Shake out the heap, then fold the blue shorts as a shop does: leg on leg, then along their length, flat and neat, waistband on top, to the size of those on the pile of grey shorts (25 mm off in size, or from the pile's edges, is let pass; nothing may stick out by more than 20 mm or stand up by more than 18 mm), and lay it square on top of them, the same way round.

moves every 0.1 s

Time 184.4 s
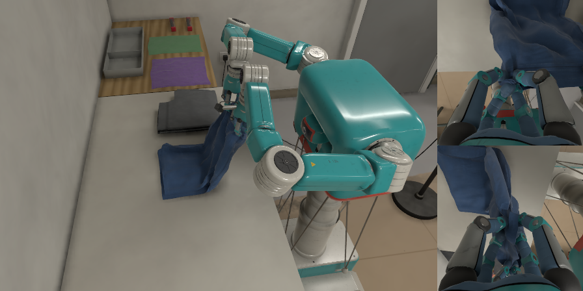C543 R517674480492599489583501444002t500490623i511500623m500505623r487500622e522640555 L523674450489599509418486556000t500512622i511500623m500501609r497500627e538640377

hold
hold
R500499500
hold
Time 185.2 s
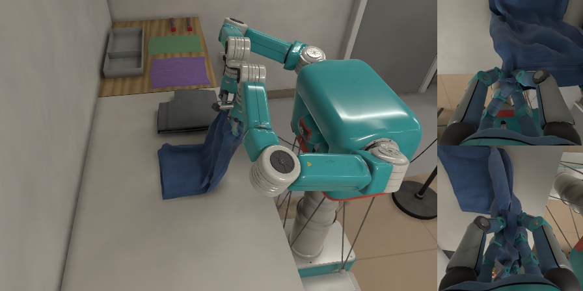C543 R513674479491599489583501444002t500490623i511500623m500505623r487500622e516640555 L518674450488599509418485556000t500512622i511500623m500501609r497500627e533640376

B550500499
R500498500 B555500499
B555500499
B549500498
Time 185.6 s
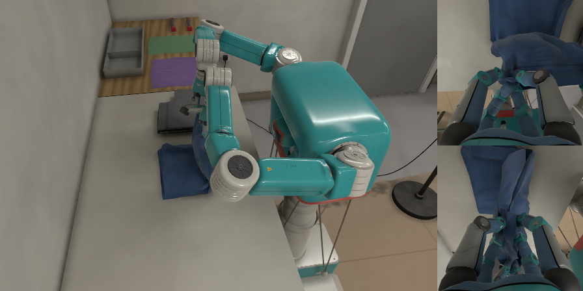C543 R489674476492599489583500444002t500490623i511500623m500505623r487500622e494640552 L495675446489599509418486556000t500512622i511500623m500501609r497500627e511640373

B539500498
B525500499
B511500500
hold
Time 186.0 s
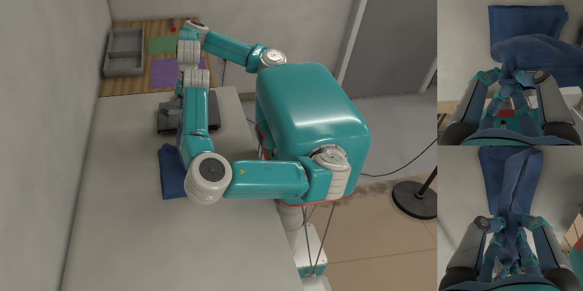C543 R478675475492599489583500444002t500490623i511500623m500505623r487500622e483640550 L484675445489599509419486556000t500512622i511500623m500501609r497500627e499640372

hold
hold
hold
hold
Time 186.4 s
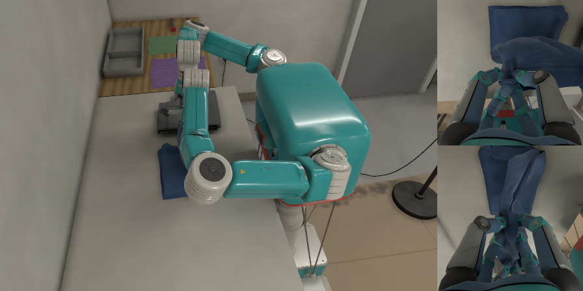C543 R478674475492599489583500444002t500490623i511500623m500505623r487500622e483640550 L484675445489599509419486556000t500512622i511500623m500501609r497500627e499640371

hold
hold
hold
hold
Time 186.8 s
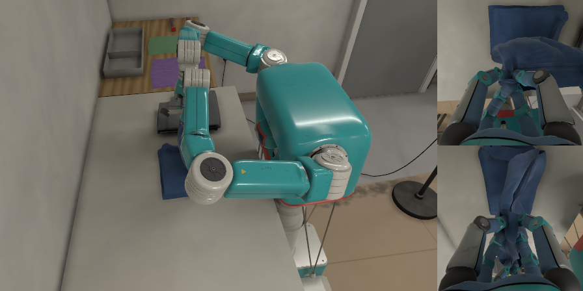C543 R478674475492599489583501444002t500490623i511500623m500505623r487500622e483640550 L484674445489599509419486556000t500512622i511500623m500501609r497500627e499640372

hold
hold
hold
hold
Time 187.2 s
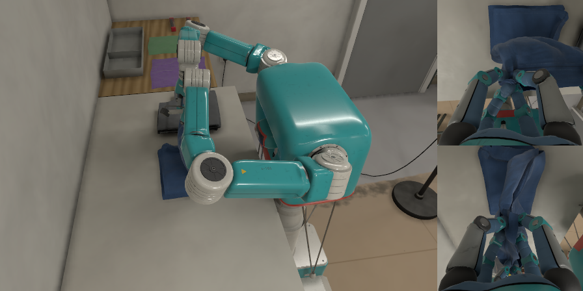C543 R478674475492599489583501444002t500490623i511500623m500505623r487500622e483640550 L484674445489599509419486556000t500512622i511500623m500501609r497500627e499640372

hold
hold
hold
hold
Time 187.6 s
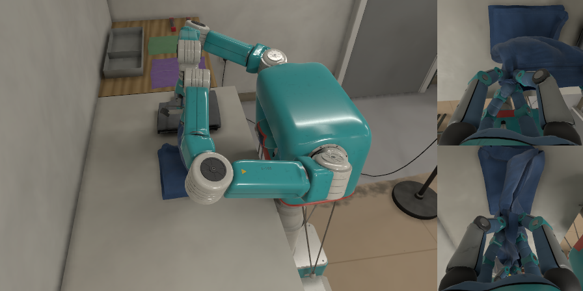C543 R478674475492599489583501444002t500490623i511500623m500505623r487500622e483640550 L484674445489599509419486556000t500512622i511500623m500501609r497500627e499640372

hold
hold
R494501499500500499500 L494502498500500499500
R487505497500500498500 L487505497
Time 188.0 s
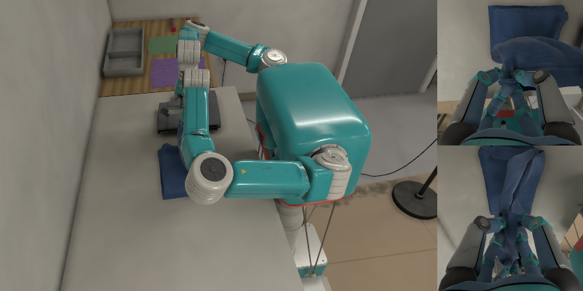C543 R477675475492599489583500444002t500490623i511500623m500505623r487500622e483641550 L483675445489599509419486556000t500512622i511500623m500501609r497500627e499641371

R483507496500500498500 L482507496501500498500
R482507496500500498500 L482506496501500498500
R482508496500500498500 L482507496501500498500
R482508496499500498500 L482508496501500498500
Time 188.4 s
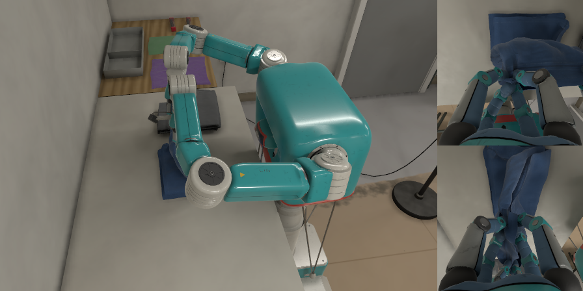C543 R469679473496599489583497444002t500490623i511500623m500505623r487500622e482644548 L475678443493599510418488556000t500512622i510500623m500501609r497500627e498644371

R481509495499500498500 L481509495501500498500
R481510495500500498500 L481510495501500498500
R481510496500500498500 L481511495501500498500
R481511496499500498500 L481511496501500498500
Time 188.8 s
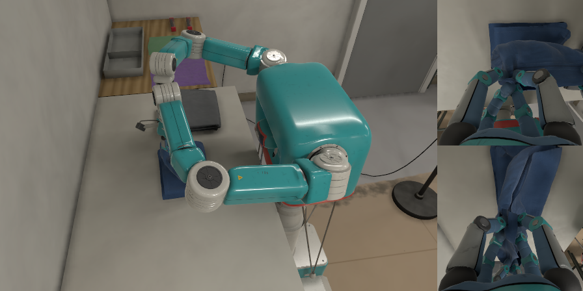C543 R461683471500599488583494444002t500490623i511500623m500505623r487500622e480647545 L467684441497599512418491556000t500512622i510500623m500501609r496500627e498648371

R482513496499500497500 L482513497501500498500
R484515496 L484515496501500498500
R484517496500500498500 L484517496501499498500
R485518497500500498500 L485518497
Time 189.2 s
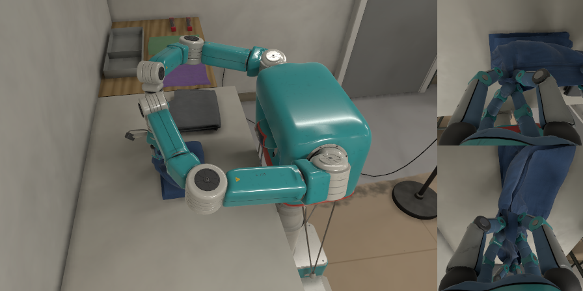C543 R453691469504599488582490444002t500490623i511500623m500505623r487500622e479651541 L459691439500599513417493555000t500512622i510500623m500501609r496500627e497652373

R485519497499500498500 L485519497501500498500
R485519497499500498500 L485519496
R485520497499500498500 L485519496501500498500
R486519496499500498500 L486520497
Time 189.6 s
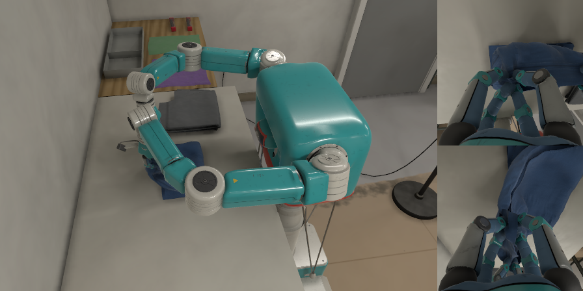C543 R446700468507599487582486444002t500490623i511500623m500505623r487500622e478656537 L452700438503599514417495555000t500512622i510500623m500501609r496500627e496656376

R487519497 L487520497502500499500
R489519497500500499500 L489519498502500499500
R490519497500500499500 L490519498
R491519498 L491519498
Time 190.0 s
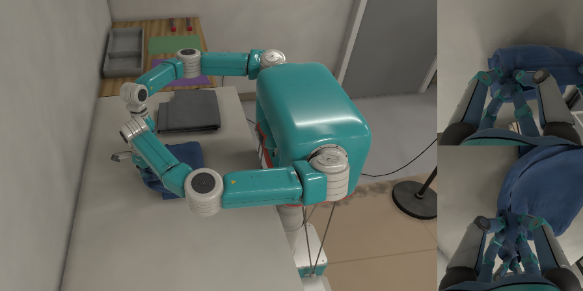C543 R441709466510599486582484445002t500490623i511500623m500505623r487500622e477661533 L447709437505599516417495555000t500512622i510500623m500501609r496500627e496661378

R492519498 L492519498
R493519498 L493519498
R494518498 L494518498
R494517499 L494517498
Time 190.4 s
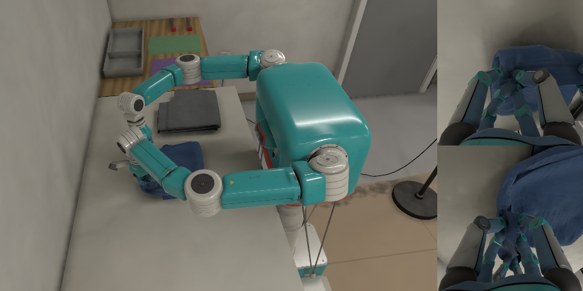C543 R437718465510599486582484444002t500490623i511500623m500505623r487500622e477665530 L443718436505599516417495555000t500512622i510500623m500501609r496500627e496665381

R494517499 L494517498
R496515498 L495515499
R498508499 L497508500
L500502500
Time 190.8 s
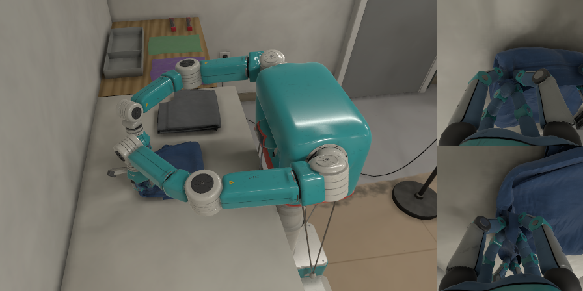C543 R435724465510599486582484444002t500490623i511500623m500505623r487500622e477668527 L441724435505599516417495555000t500512622i510500623m500501609r496500627e496668384

hold
hold
L501498500
hold
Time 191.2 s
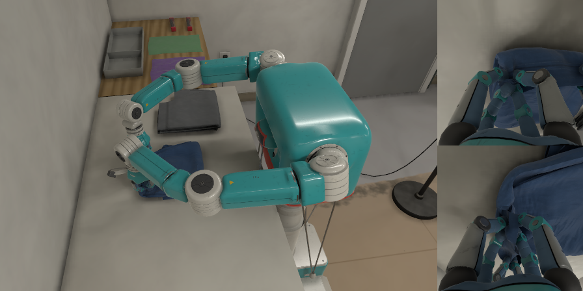C543 R435724465509599486582484444002t500490623i511500623m500505623r487500622e477668527 L441724435505599516417495555000t500512622i510500623m500501609r496500627e496669384

L501497501
hold
hold
hold
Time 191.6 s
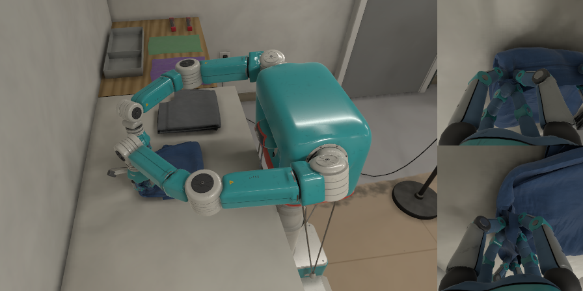C543 R435724465509599486582484444002t500490623i511500623m500505623r487500622e477668527 L441724435505599516417495555000t500512622i510500623m500501609r496500627e496668384

hold
R506491501 L506490501499500500500
R512483502500500501500 L512482502499500501500
R515477503500500502500 L515477503499500502500
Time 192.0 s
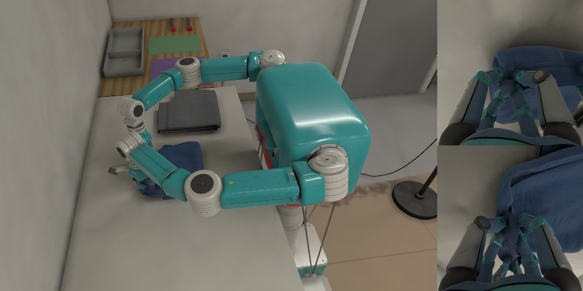C543 R437721465509599486582485444002t500490623i511500623m500505623r487500622e477667530 L443721436505599515417495555000t500512622i510500623m500501609r496500627e496667381

R516477503501500503500 L516477502499500502500
R517477503501500503500 L517477503499500502500
R518476503 L518476503499500502500
R519475504500500502500 L519475504499500502500
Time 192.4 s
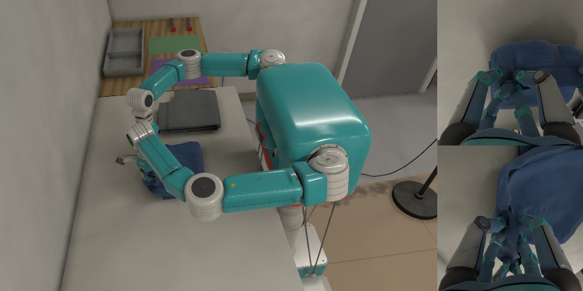C543 R444712467505599487582489444002t500490623i511500623m500505623r487500622e478662536 L450711437501599514417493555000t500512622i510500623m500501609r496500627e496662375

R519474504500500503500 L519474504499500502500
R520474504501500502500 L520475503498500502500
R521475504501500501500 L521474503
R523475504 L523474504
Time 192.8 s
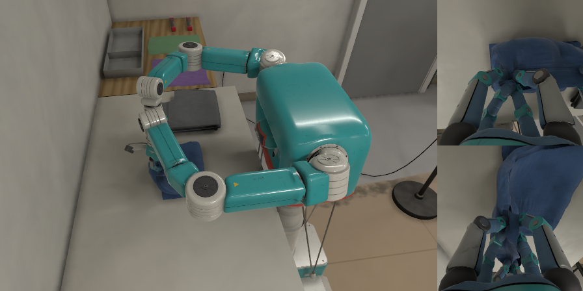C543 R452701468502599488583492444002t500490623i511500623m500505623r487500622e478656541 L458701438498599512417492555000t500512622i510500623m500501609r496500627e497656372

R524474505 L524474505
R524474505 L524474505
R524474505 L525475505
R525475505 L525475505
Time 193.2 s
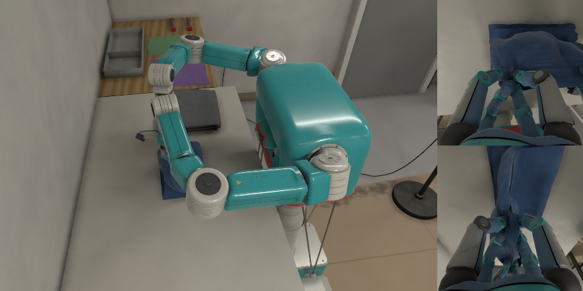C543 R462691470502599488583492444002t500490623i511500623m500505623r487500622e480651545 L468690441498599512417492555000t500512622i510500623m500501609r496500627e498651370

R525476505 L525476505
R524477505 L524477505
R524479505 L524479504
R524482504 L524481504e501492501
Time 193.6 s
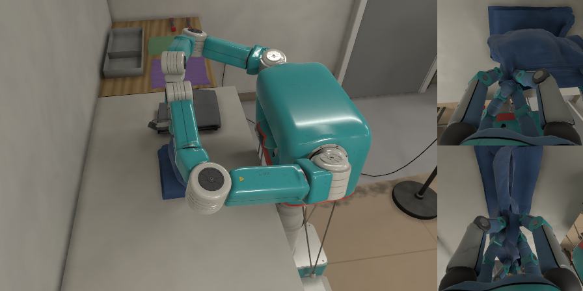C543 R473681472502599488583492444002t500490623i511500623m500505623r487500622e481646548 L478681443498599512417492555000t500512622i510500623m500501609r496500627e499645369

R524484505 L523484505e500495503
R524488505 L524489505
R524491505 L524492505
R524495505 L524495504
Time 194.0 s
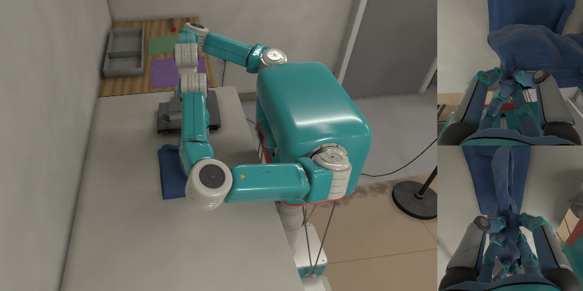C543 R483677474502599488583492444002t500490623i511500623m500505623r487500622e483642550 L488676445498599512417492555000t500512622i510500623m500501609r496500627e499643370

R521497504 L522497504
R508503501 L509503502
R494509498500500500500 L494509499
R486514497 L485513496
